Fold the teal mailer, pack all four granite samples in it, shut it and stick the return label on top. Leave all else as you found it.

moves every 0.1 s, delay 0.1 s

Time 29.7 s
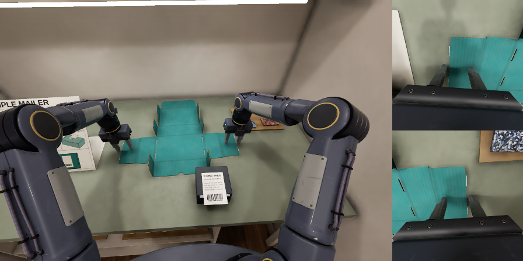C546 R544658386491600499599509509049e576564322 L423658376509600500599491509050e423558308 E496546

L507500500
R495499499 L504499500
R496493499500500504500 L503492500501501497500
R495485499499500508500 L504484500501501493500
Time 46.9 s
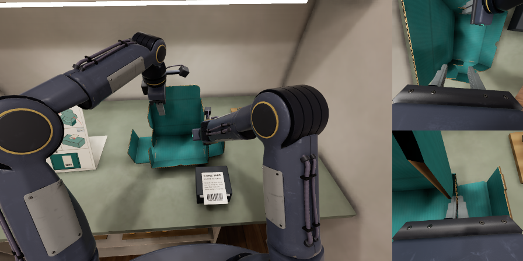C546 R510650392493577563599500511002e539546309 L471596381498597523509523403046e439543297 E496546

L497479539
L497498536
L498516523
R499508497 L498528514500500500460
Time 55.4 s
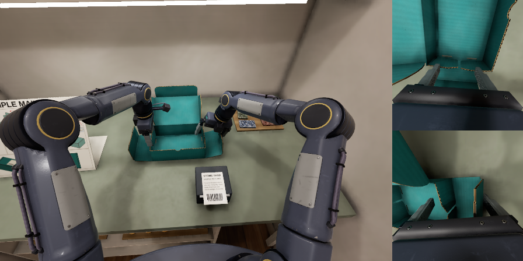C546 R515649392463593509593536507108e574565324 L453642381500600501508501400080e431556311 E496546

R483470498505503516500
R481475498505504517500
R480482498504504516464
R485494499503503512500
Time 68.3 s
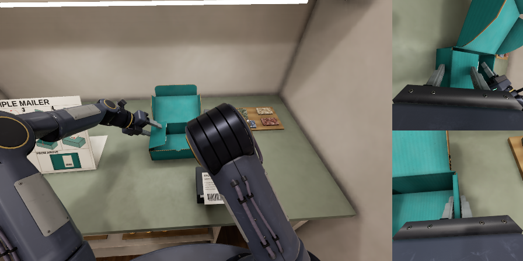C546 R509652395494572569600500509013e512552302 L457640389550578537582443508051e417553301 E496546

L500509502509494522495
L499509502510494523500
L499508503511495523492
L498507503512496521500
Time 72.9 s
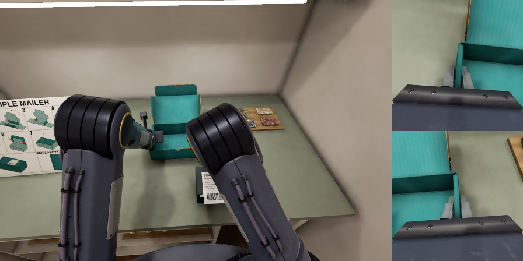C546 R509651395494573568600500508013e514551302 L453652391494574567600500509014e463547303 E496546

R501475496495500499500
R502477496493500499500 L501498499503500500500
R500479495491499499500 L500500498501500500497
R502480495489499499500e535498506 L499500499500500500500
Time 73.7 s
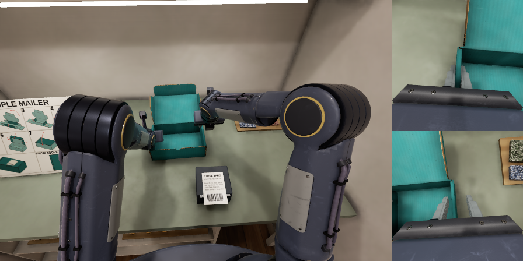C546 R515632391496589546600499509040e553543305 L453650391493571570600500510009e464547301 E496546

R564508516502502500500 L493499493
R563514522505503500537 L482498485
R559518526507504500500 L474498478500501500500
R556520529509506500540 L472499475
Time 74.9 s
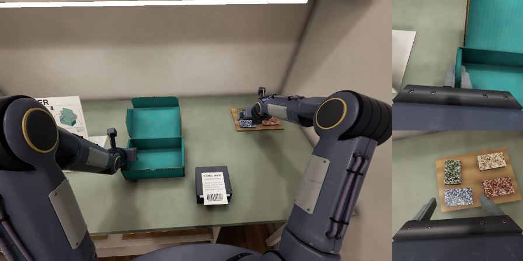C546 R567643413501582557600500498099e574553313 L431649367495571571600500507009e441539290 E496546

hold
hold
hold
L500498499500500500516
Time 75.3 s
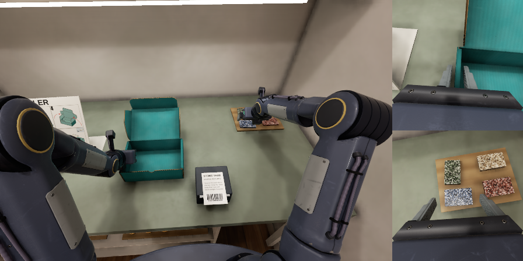C546 R567644413501582557600500498099e574553313 L431650366495571571600500507024e440538289 E496546

L500484499
L500466498
L499461494492500499500
L498468487481500498500
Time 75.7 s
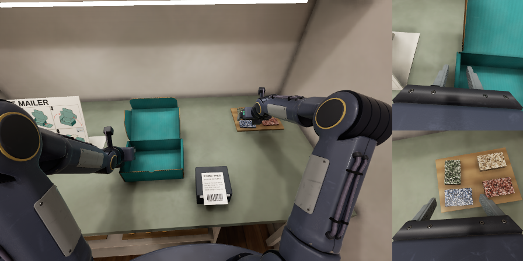C546 R567644413501582557600500498099e574553313 L431641366495571570600500506040e437534278 E496546

L492470480475500498500
L485470474476500499500
L471472469484500499500
L458477466493500500500
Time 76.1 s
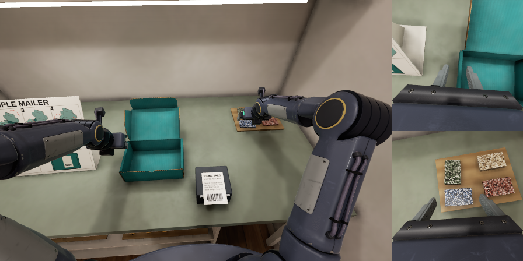C546 R567644413501582557600500498099e574553313 L426628357497590544600500506040e429532263 E496546

L450481465498500500500
L449482465
L448481465
L449481465
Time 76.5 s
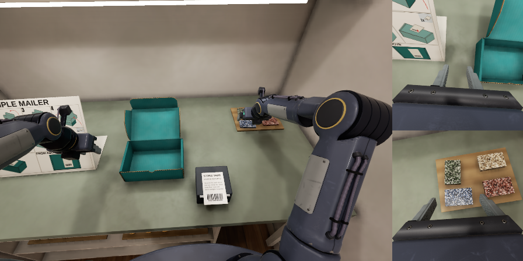C546 R567644413501582557600500498099e574553313 L406620343498591541600500506040e421534246 E496546

L450481466
L451482467
L466488477
L486495489
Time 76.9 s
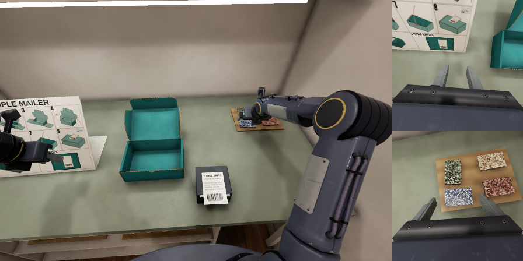C546 R567644413501582557600500498099e574553314 L385612329498591541600500506040e419536237 E496546

hold
hold
R500513504
R500525509500500500461
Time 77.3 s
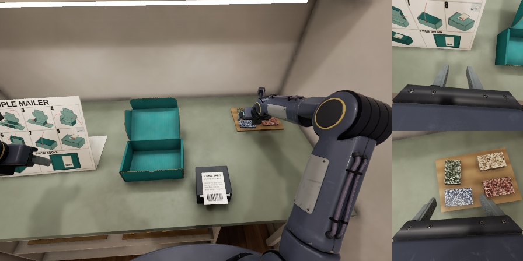C546 R567644413501582557600500498099e573554315 L384612328498591541600500506040e419536237 E496546

R500527510
R501519507
R500509502
hold
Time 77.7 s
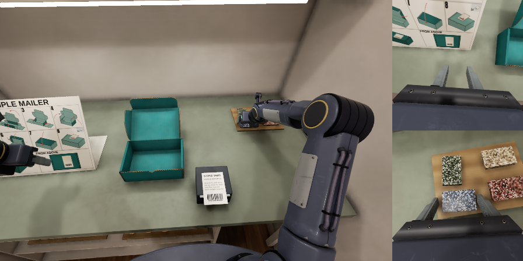C546 R567653417502582557600500498080e573559320 L384612328497591541600500506040e419536236 E496546

hold
R499499497
R499482490
R496464481
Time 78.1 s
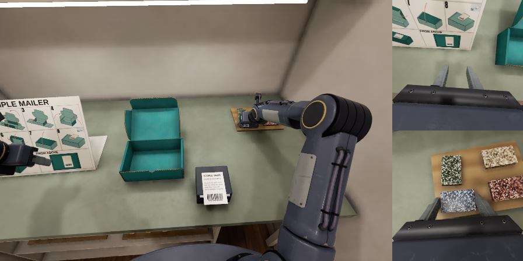C546 R567653416501582557600500498079e573559320 L384612328497591541600500506040e419536236 E496546

R482460470 L500498498
R466471461500499500500
R455484458500498500500
R451490458
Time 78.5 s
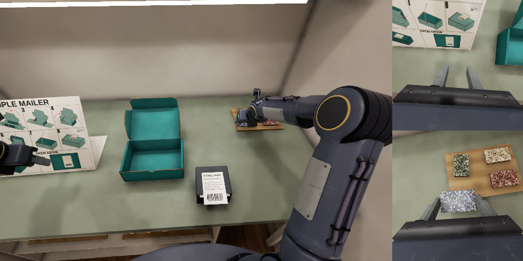C546 R555639402501582558600500499079e566544305 L384612328497591541600500506040e419536237 E496546

R448492456500498500500
R449493456500498500500e472482473
R448493455499498500500e474485473
R449493455499498500500
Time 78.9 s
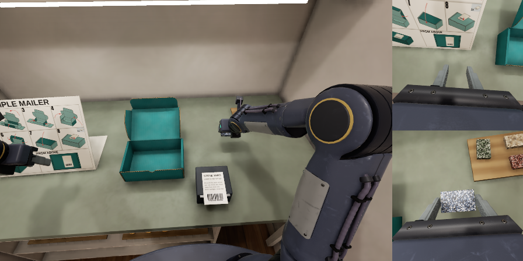C546 R536636386499582558600500501079e556538297 L384612328497591541600500506040e419536237 E496546

R450493457
R448494459500498501500
R445495466
R439496473500498500500
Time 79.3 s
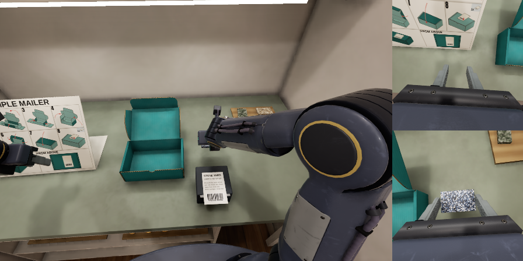C546 R511633367497582557600500504079e542533283 L384612328497591541600500506040e419536237 E496546

R437498484
R435499492
R433500497
R434500498500499501500
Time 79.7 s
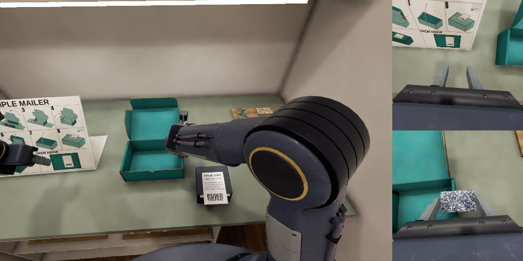C546 R487633363498582557600499505079e530535282 L384612328497591541600500506040e419536237 E496546

R436500498
R439499497
R462499498500499500500
R487499499
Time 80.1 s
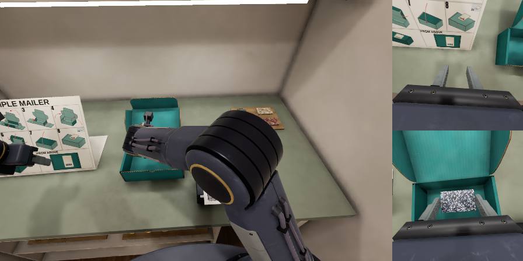C546 R461633362497582557600500506079e514542285 L384612328497591541600500506040e420536237 E496546

hold
hold
hold
hold
R502499499
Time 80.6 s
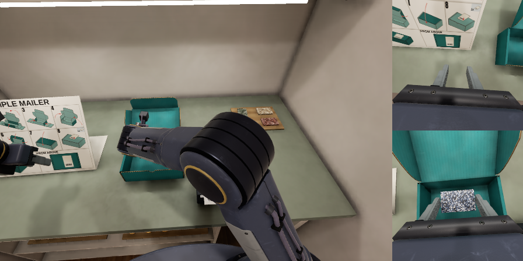C546 R459633362496582557600500506079e512543285 L384612328498591541600500506040e419536237 E496546

R503499499
hold
hold
hold
R501516504
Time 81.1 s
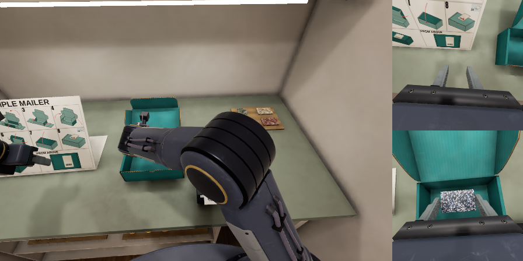C546 R460633362497582557600500506079e512543285 L384612328498591541600500506040e419536237 E496546

R500533509
R501544509
R501540505
R501533501
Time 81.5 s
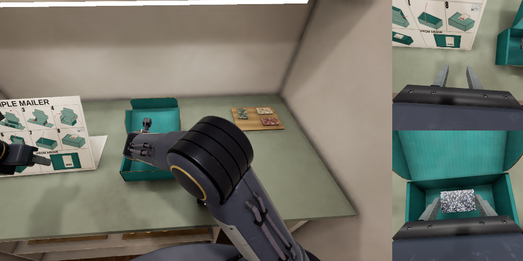C546 R460645365497582557600500506079e506548288 L384612328498591541600500506040e419536237 E496546

R501522499501500501516
R501511498
hold
R501503499499500500500
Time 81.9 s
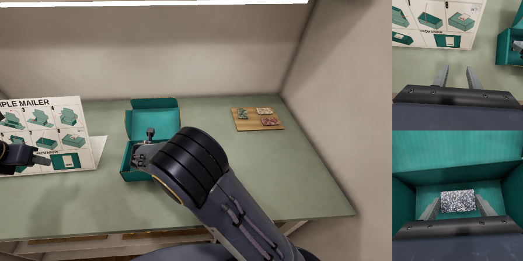C546 R460655366496582558600500506079e500553289 L384612328497591541600500506040e419536237 E496546

hold
hold
hold
hold
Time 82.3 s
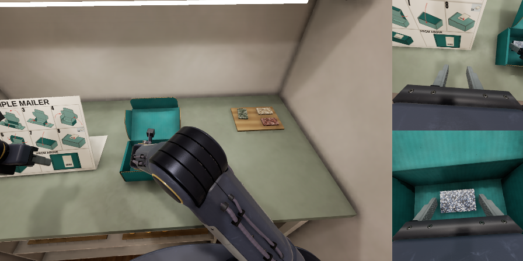C546 R460656366496582557600500506095e500554290 L384612328498591541600500506040e419536237 E496546

R501496499
R501482499
R501466498500500500476
R504451493
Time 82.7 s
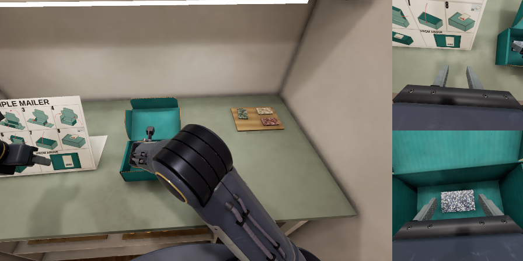C546 R460649365496582557600500506095e504550289 L384612328498591541600500506040e419536237 E496546

R512446489500500500474
R533461491e539473489
R554481496e541477492
R566495500500501500500e540481494
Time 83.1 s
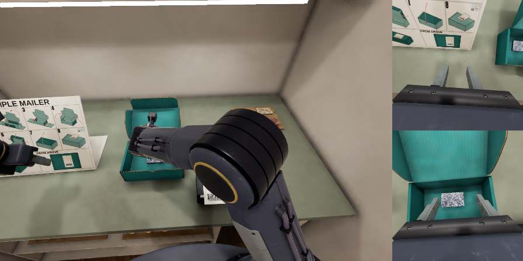C546 R469634362496582557600500506076e515541285 L384612328498591541600500506040e420536237 E496546

R566498500500502500500e538485494
R567499501
R564500503
R562501513500501500500
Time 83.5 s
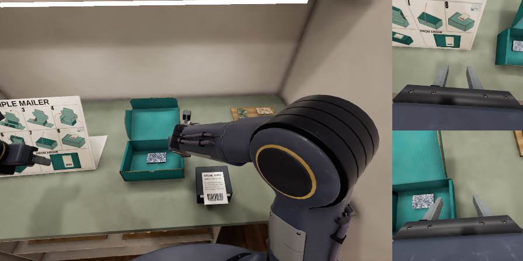C546 R499633363497582557600500505069e536533282 L384612328498591541600500506040e419536237 E496546

R558503524500502500500
R550505536500503499500
R545506545
R542506550501502500500
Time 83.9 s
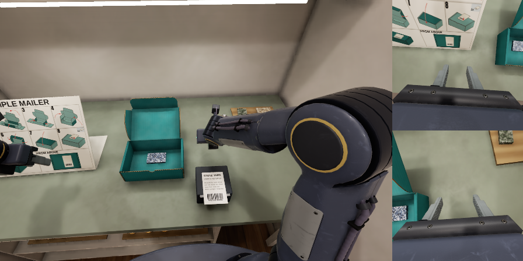C546 R519635375499582557600500502069e544534287 L384612328498591541600500506040e419536237 E496546

R541506549501503500500
R540507549500503500500
R541507550500502500500
R541507551501502501500
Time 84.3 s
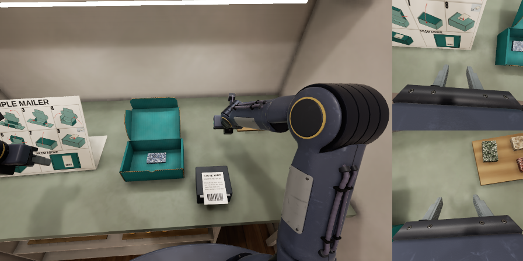C546 R538638399501582557600500498069e555543306 L384612328498591541600500506040e419536237 E496546

R539506549501502500500
R540506550501503500500
R540507550
R540507550500502500500
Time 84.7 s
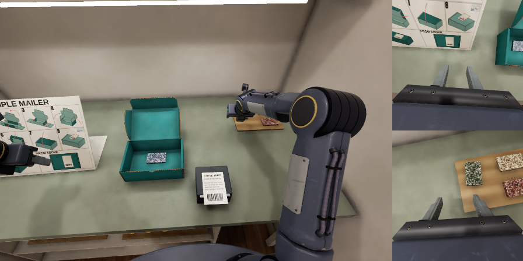C546 R552641418503582557600500495069e562552316 L384612328497591541600500506040e419536236 E496546

R537506546500502500500
R523503528501502500500
R508501510
hold
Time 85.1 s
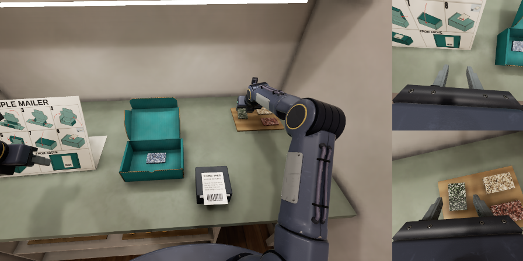C546 R565644433504582557600500493069e569567327 L384611328497591541600500506040e419536236 E496546

hold
R500499499
hold
R500506501
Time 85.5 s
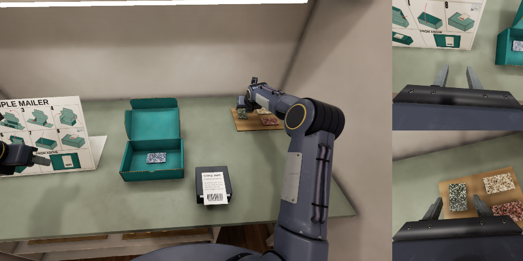C546 R565644433504582557600500493069e569567327 L384612328497591541600500506040e419536236 E496546

R500519505
R500526507500500500461
R501522507
R501513504
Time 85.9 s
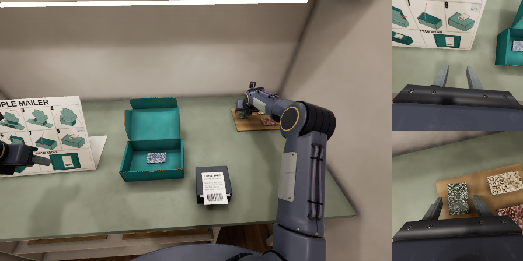C546 R565652436504582557600500493069e568571330 L384612328497591541600500506040e419536236 E496546

R500505501
hold
hold
R499489495
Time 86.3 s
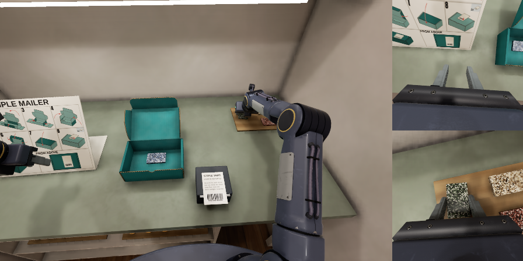C546 R565654436504582557600500493049e568574331 L384611328497591541600500506040e419536236 E496546

R499470487
R492459476
R480465462500499500500
R467478453500498500500
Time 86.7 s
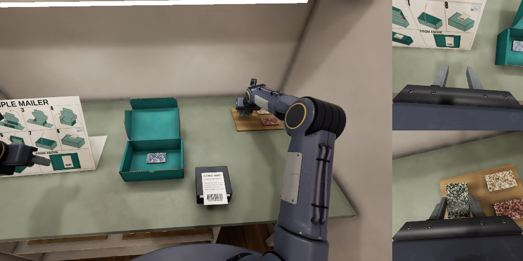C546 R562643430504582558600500493049e568565326 L384611328497591541600500506040e419536236 E496546

R461487448500497500500
R459492447499497500500e483468469
R459494448499498500500
R459495448499498500500
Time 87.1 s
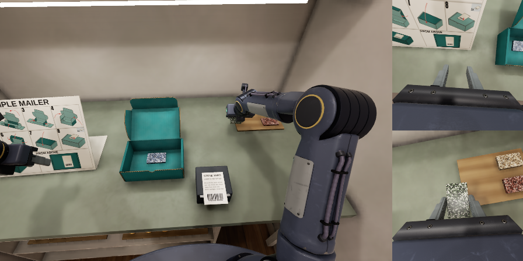C546 R546638409502582558600500497049e561549312 L384612328497591541600500506040e419536236 E496546

R458494447500497500500
R459494447500497500500
R459494447
R458494448499498500500
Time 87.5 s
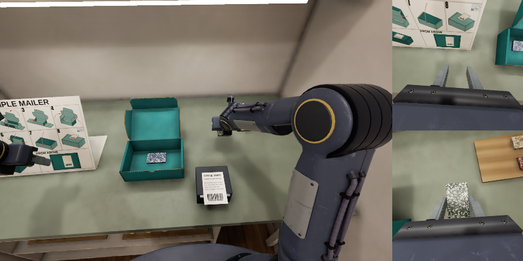C546 R529635387500582558600500500049e552538298 L384612328497591541600500506040e419536237 E496546

R458494449499497500500
R455495455
R448496463500498500500
R441498476
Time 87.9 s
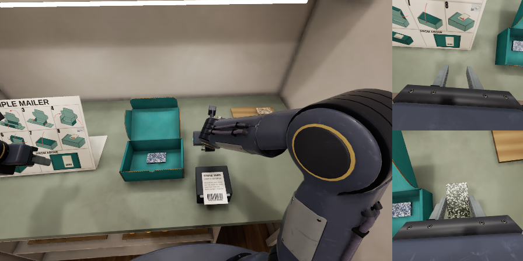C546 R507633366498582557600500504049e540533283 L384611328497591541600500506040e419536237 E496546

R437499487500499500500
R436499495500499500500
R434499497500498501500e464513509
R436499498e466516510
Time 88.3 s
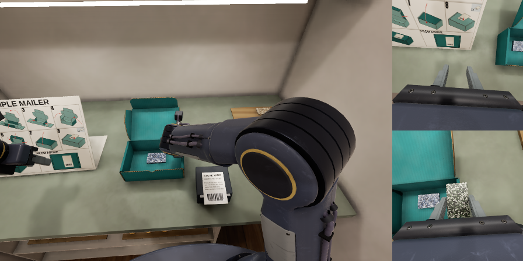C546 R483633362498582557600499505049e528536283 L384612328497591541600500506040e419536237 E496546

R437500498
R450500498
R475499498501499500500
hold
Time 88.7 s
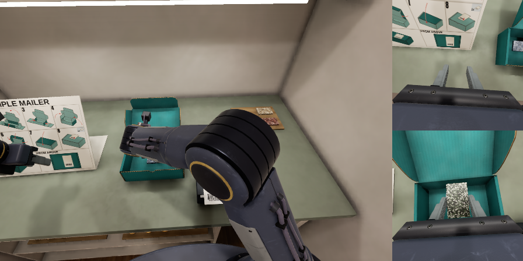C546 R460633362497582557600500506049e513543286 L384612328498591541600500506040e420536237 E496546

R502498499500499501500
R502499500
hold
R501507502
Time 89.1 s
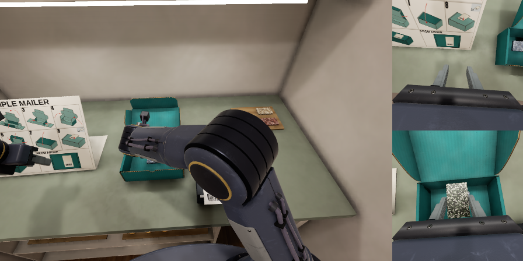C546 R460633362496582557600500507049e513543286 L384612328498591541600500506040e419536237 E496546

R501521508
R501534510
R501539507
R501534501
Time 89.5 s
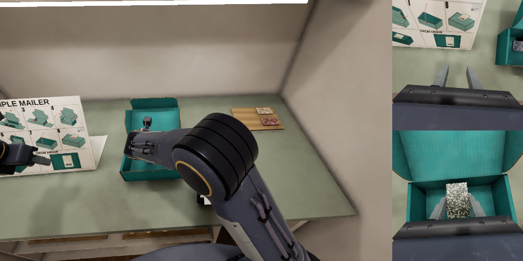C546 R460646365496582557600500506049e507549290 L384612328498591541600500506040e419536237 E496546

R501524499
R501514499500500500516
hold
R501500499
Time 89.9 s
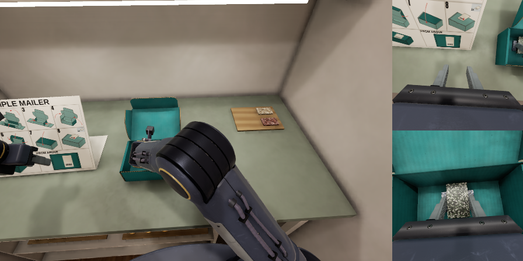C546 R460653366496582557600500507049e503552290 L384612328498591541600500506040e419536237 E496546

R501500499
hold
hold
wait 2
R501490499
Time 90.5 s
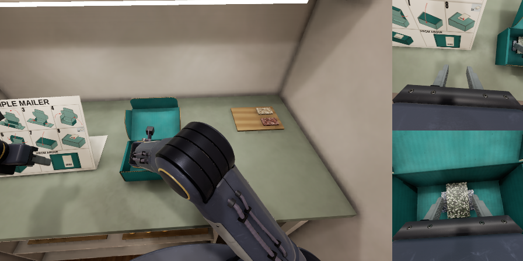C546 R460653365496582557600500507065e502552290 L384612328498591541600500506040e419536237 E496546

R501474499
R505459496501500500533
R512451490
R527458488500500500534
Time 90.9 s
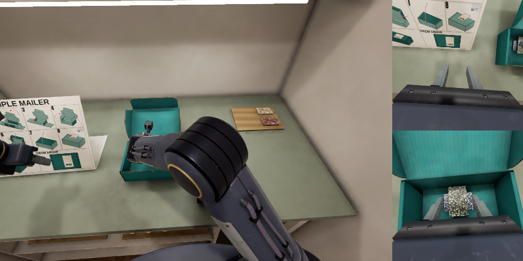C546 R460644365496582557600500507065e508548289 L384612328498591541600500506040e419536237 E496546

R548477493
R562494499
R566499501
R565499501
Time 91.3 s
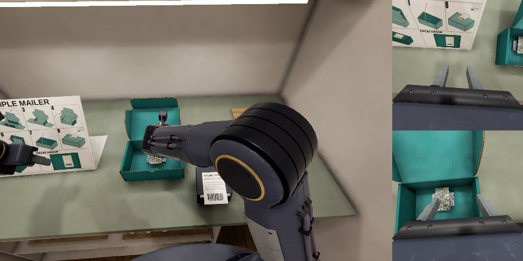C546 R477633362496582557600500507092e523537284 L384612328498591541600500506040e419536237 E496546

R565499501
R565500506
R563502513
R561504521
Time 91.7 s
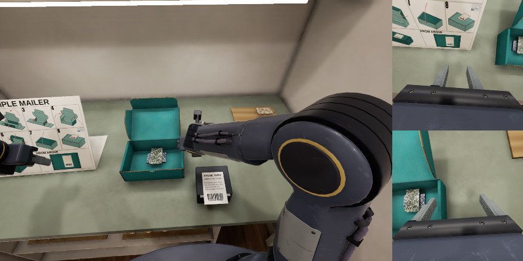C546 R504633364496582557600500507099e540533282 L384612328498591541600500506040e419536237 E496546

R557505527
R556505531
R556505533
R555505533501501500500
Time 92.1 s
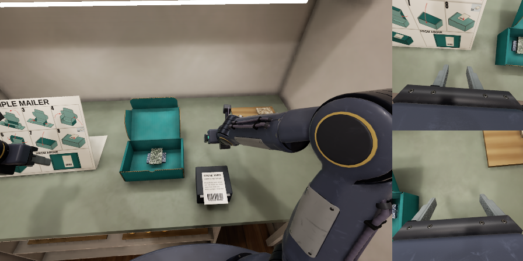C546 R529635375496582557600500507099e553534288 L384612328498591541600500506040e419536237 E496546

R556506534
R555506533
R557506533
R555506532
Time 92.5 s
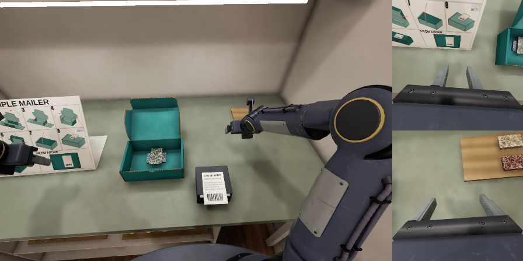C546 R552638389497582557600500506099e568540297 L384611328498591541600500506040e419536237 E496546

R556506532
R556506532
R555506532
R556506533
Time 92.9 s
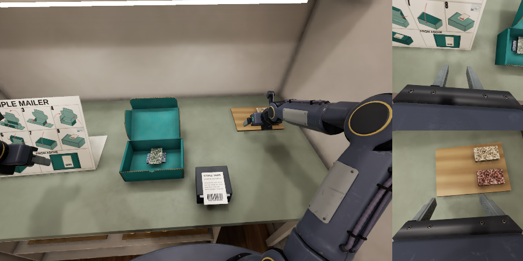C546 R574641403496582557600500506099e583550304 L384611328498591541600500506040e419536237 E496546

R555506532
R544504525
R521502512500501500500
R504499502
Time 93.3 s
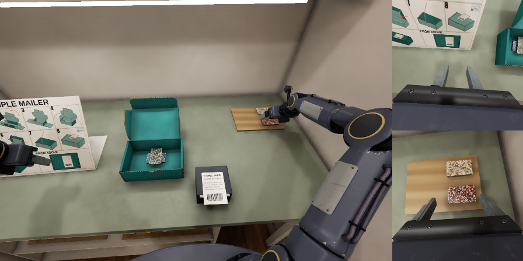C546 R596644416496582557600501506099e594563311 L384611328497591541600500506040e419536236 E496546

hold
hold
hold
hold
R498499499
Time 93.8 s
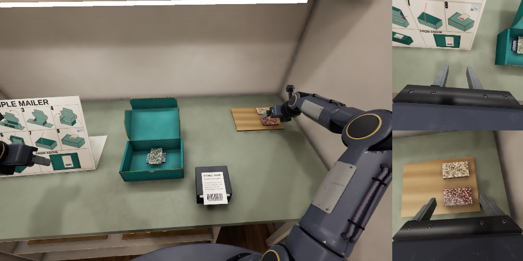C546 R597644417497582557600500505099e594564312 L384611328497591541600500506040e419536236 E496546

hold
hold
hold
R500512504
